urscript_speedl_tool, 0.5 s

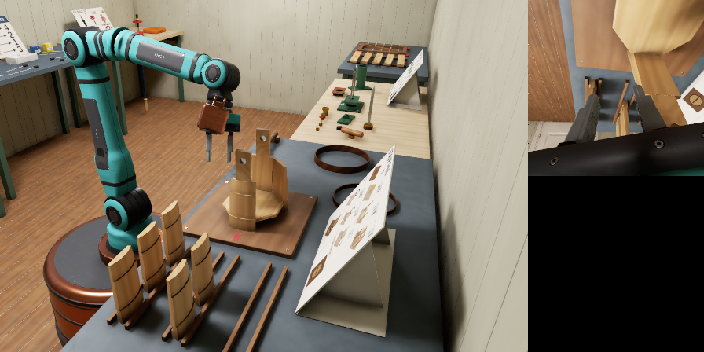R -113 486 1072, -1 92 -40, 100 4 6, 43. Base. Camera 1489, 1 45 89, 100 -2 0

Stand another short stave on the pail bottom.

speedl(in_tool([-0.176, -0.128, 0.107, 0.23, -0.54, 0.44]), a=5)
rq_move(156)
set_base([0.000, 0.000, 0.000])
